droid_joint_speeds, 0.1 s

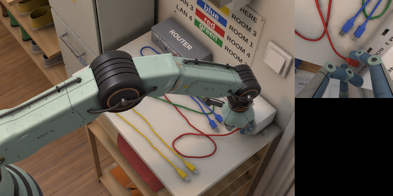R joints 6 54 59 4 53 -22, 673 -58 44, 13 3 -99, 96 23 13, 33, tips 0 28 102, 19 11 147, -20 11 146. Torso joints 290. Base. Camera 156 -559 1149, 24 53 -82, 91 -42 0

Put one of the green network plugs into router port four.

[-0.10, -0.58, 0.97, 0.16, -0.45, -0.61, 0.77, 0.000, 0.000, 0.000, 0.000, 0.000, 0.000, 0.000, 0.000, 0.000, 0.000, 0.000, 0.000, 0.00]
